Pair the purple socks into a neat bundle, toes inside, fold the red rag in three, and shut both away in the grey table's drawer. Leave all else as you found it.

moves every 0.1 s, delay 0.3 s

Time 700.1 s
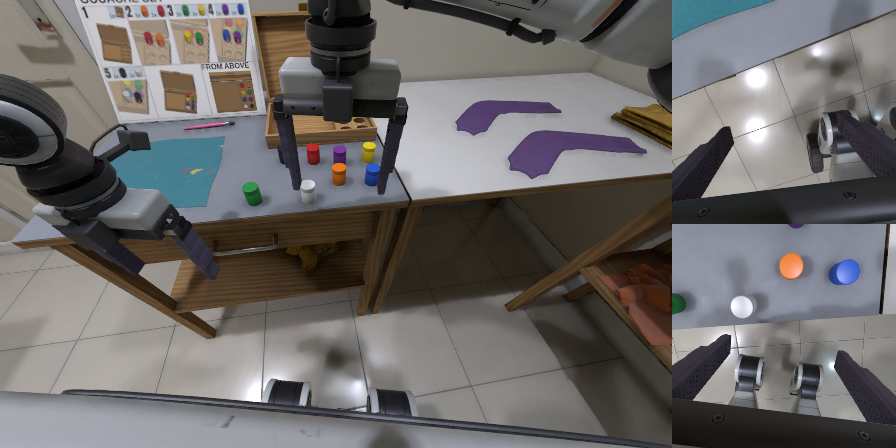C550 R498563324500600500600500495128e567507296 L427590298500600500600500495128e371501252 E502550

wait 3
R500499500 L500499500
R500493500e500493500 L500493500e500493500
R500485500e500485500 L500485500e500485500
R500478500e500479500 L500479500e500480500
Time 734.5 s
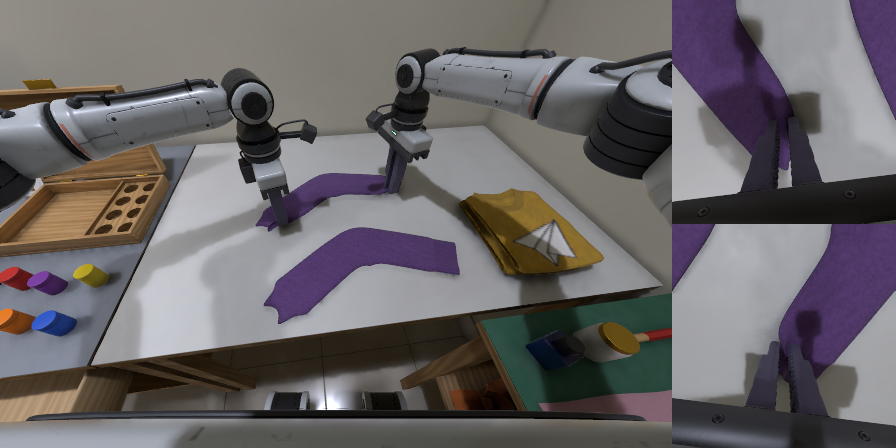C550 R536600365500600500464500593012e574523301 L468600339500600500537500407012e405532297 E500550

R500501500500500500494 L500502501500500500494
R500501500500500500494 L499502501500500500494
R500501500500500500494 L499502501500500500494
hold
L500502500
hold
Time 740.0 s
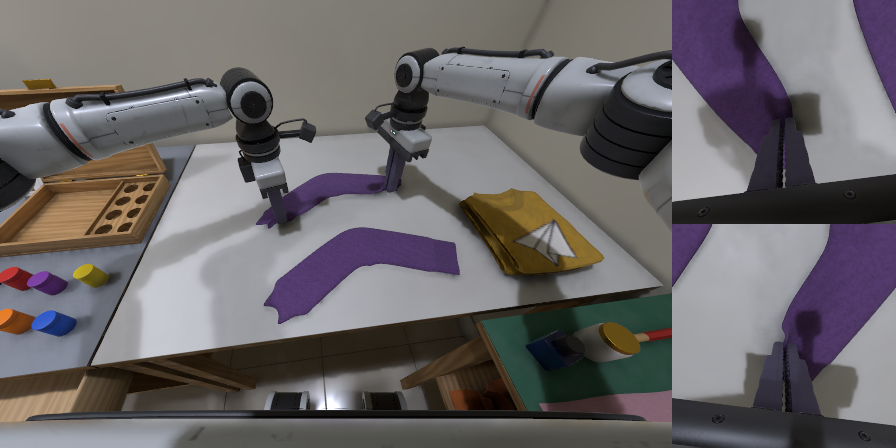C550 R535600366500600500464500593004e574524301 L467600340500600500537500407004e405532297 E500550

R500475500 L500476500e502485500
R500477499 L500477500
R500483500 L500482499
R500488501 L500488500
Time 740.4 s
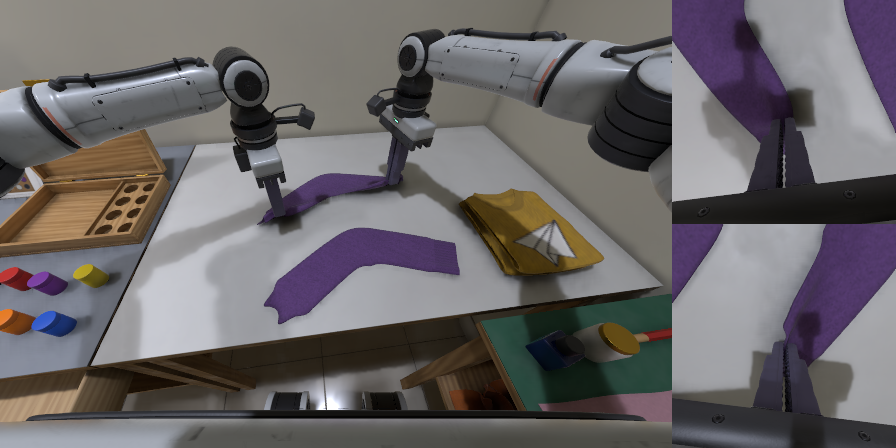C550 R535593366500600500464500593004e573521301 L467593340500600500537500407004e405529297 E500550

R500494500 L501494500
hold
L500500500
hold
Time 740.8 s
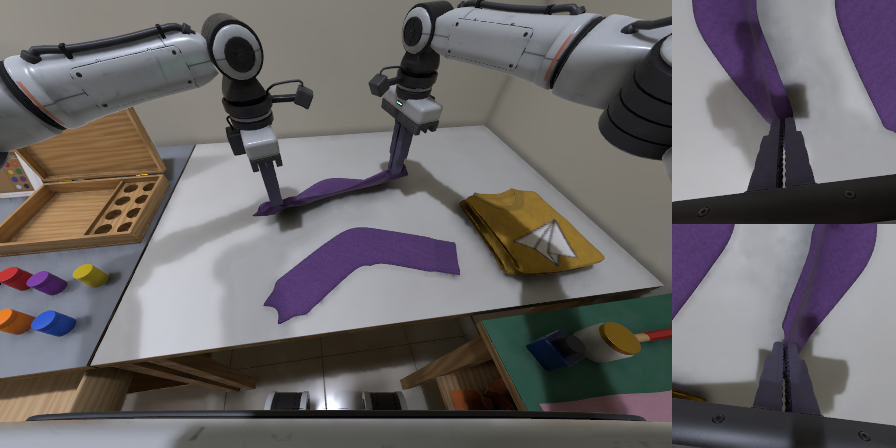C550 R535585366500600500464500593004e573517300 L467585340500600500537500407004e406525297 E500550

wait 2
R501493499e500493499 L500493499
R501483497 L501483498
R502469494 L502469496
R504461491 L503461494500501501500
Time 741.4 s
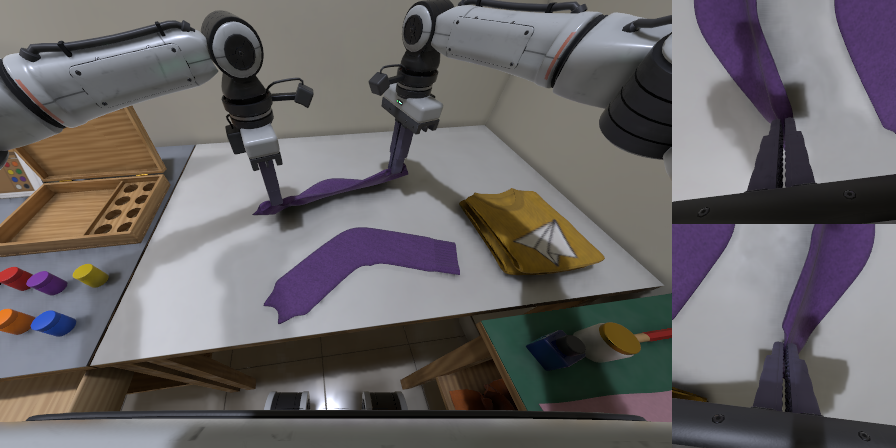C550 R536585365500600500464500593004e573517300 L467585340500600500537500407004e406525297 E500550

R507460484500502500500 L505460491500502501500
R510466476500503500500e522477486 L506466486499503500500
R513477469499505500500e531480482 L508477481499505500500e501487497
R515489463499507500500e537487481 L510489477500507500500e499491497
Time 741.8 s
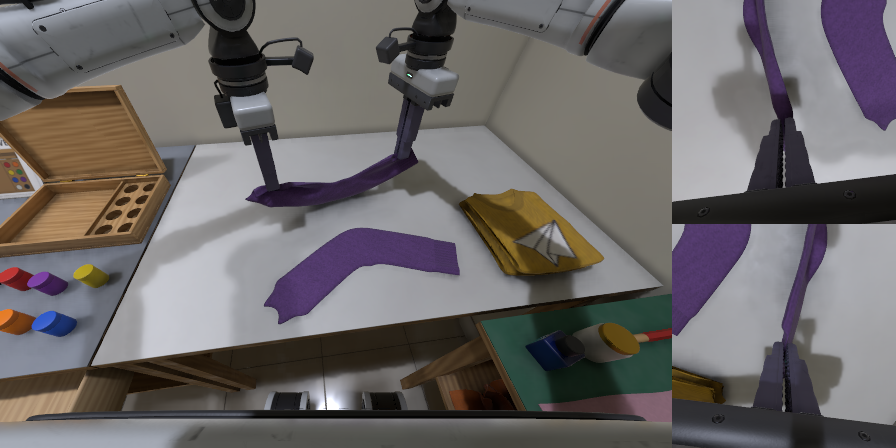C550 R537571362500600500464500593004e575511298 L468571337500600501536501407004e407520297 E500550

R514502466499506500500e535495482 L510502477500506500500
R511512472499504500500e527501486 L508511479500504500500
R507519478499502500500 L506518482
R505521482501501501500 L505522483501501500500
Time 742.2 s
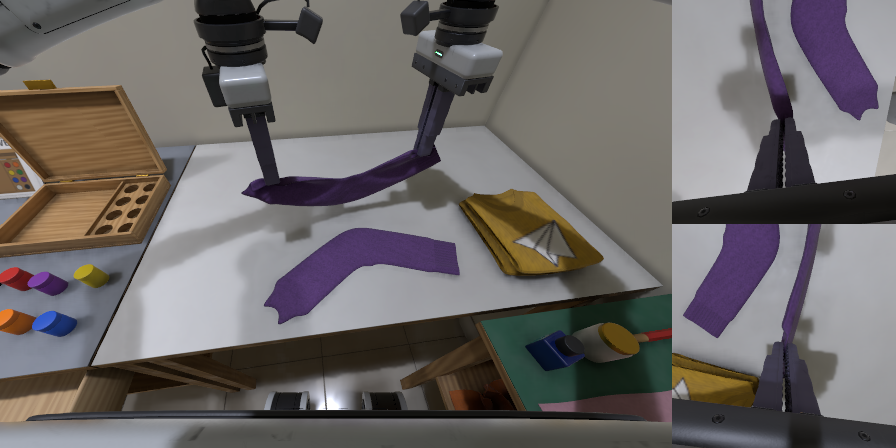C550 R543563348500600501472499596004e588503291 L472563329500600501528501404004e408514296 E500550

R505521481502500501500 L505522481502500501500
R506520479504500501500 L505520479504500501500
R506520477505500502500 L506519477505500501500
R506519476505500502500e524505482 L506519476506500502500
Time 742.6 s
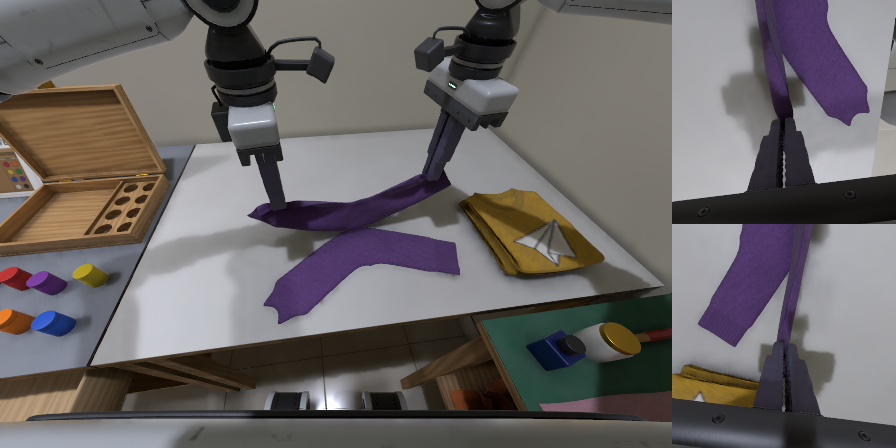C550 R546570339500600502475498597004e599504285 L475571320499600502525502403004e406517295 E500550

R506518477505500502500 L507518477506500502500
R506518478505500502500 L506518478505500501500
R506519479505500501500 L505519480504500501500
R505519480504500501500 L505519481504500501500e508501504
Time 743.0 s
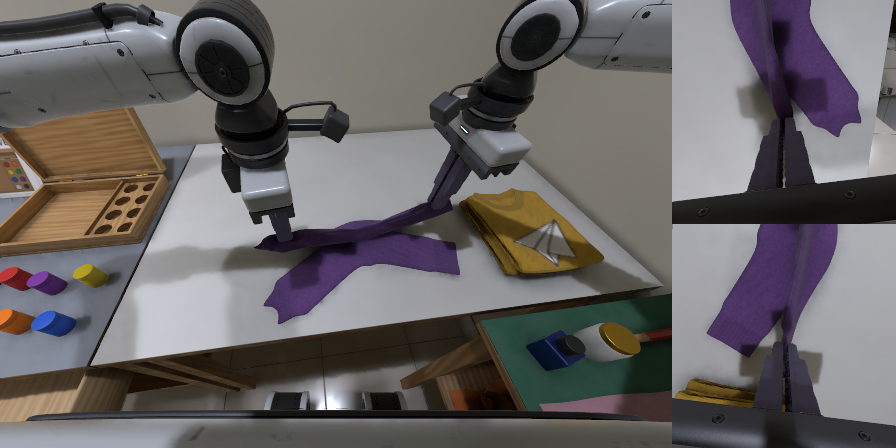C550 R548579328497599510475490596004e609507278 L477579310497599511525511404004e405519295 E500550

R505520482504500501500 L505519481504500501500
R505520482504500501500 L505519482504500501500
R505519483504500501500 L505519482504500501500
R505517484503500501500 L505517484503500501500
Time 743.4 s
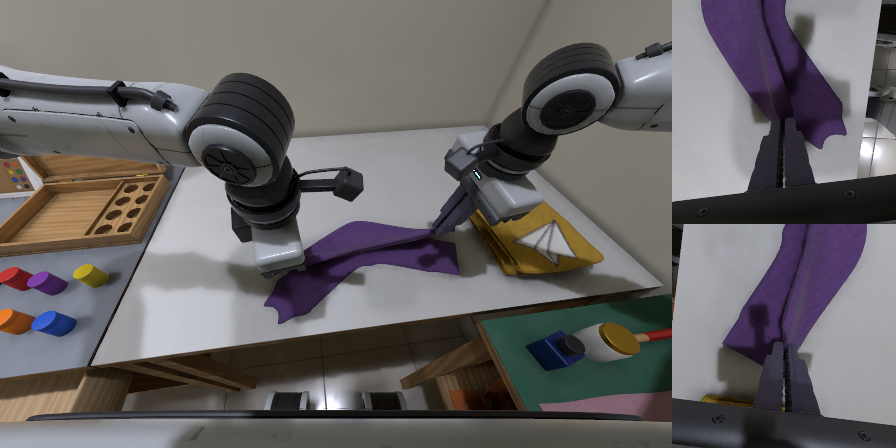C550 R551588319495598518475482595004e618511271 L480588301495598518525519405004e408520297 E500550

R503513488502500501500 L503513488502500501500
R502508492502500501500 L502509492
L501504496501501500500
R500501499
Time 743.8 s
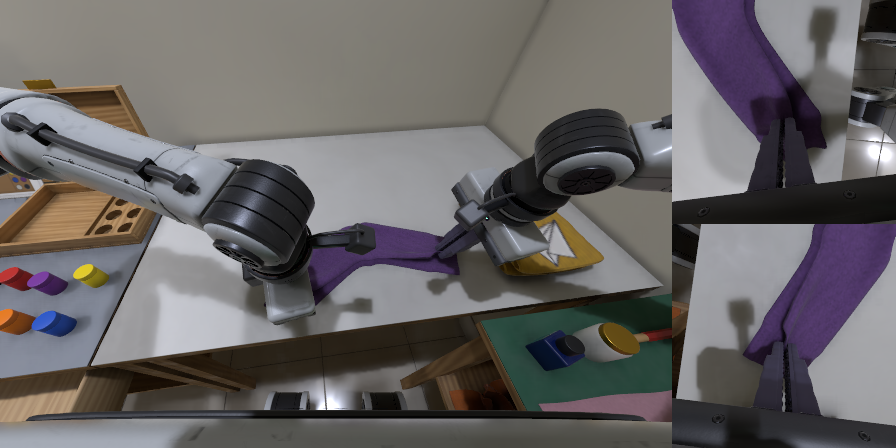C550 R553596312494597524475476594004e623516265 L482596294494597524525525406004e414522300 E500550

L499500501500500500500
L500500501
R500500500500500500518 L500500500500500500518
hold
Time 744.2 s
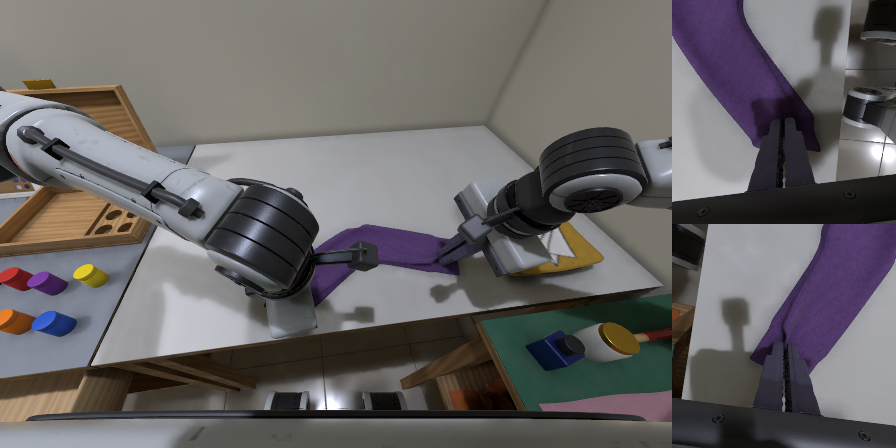C550 R553597311493597525476474593004e625518263 L482597292494597525524526406004e416523301 E500550

hold
hold
hold
hold
R500500500500500500508 L500500500500500500508
